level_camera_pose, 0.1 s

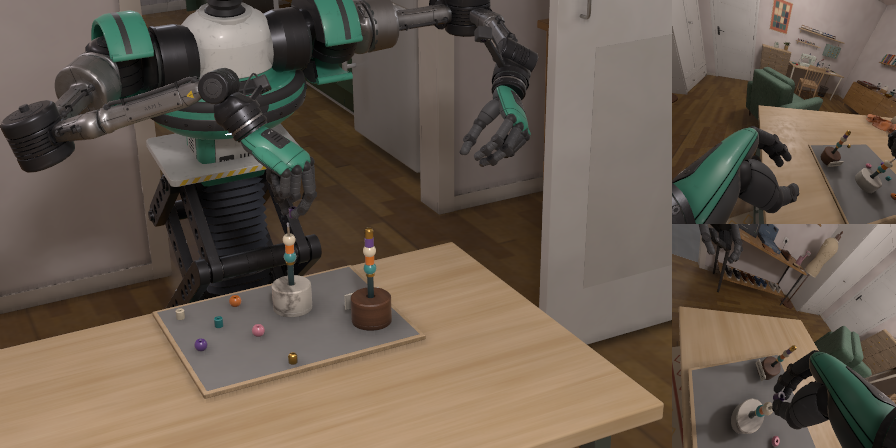R -99 698 1617, 1 100 0, 91 -1 -42, 6, tips 15 35 125, 23 56 125, 7 55 126, -10 42 59, -21 40 54. L 207 683 1785, -67 64 -36, -48 -1 88, 31, tips 15 -24 125, 24 -70 125, 6 -70 125, -10 -40 66, -21 -39 60. Base. Camera 884, -2 41 91, 100 4 0
R475675654501600500591499458006t500500500i500500500m500500500r500500500l500500500 L552671696433564464452499588031t500500500i500500500m500500500r500500500l500500500 B500500500

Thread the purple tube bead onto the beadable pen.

R472675653500600500590500456000t500506498i500498499m500496498 L552671696432564464452499588031i500501500l501500501
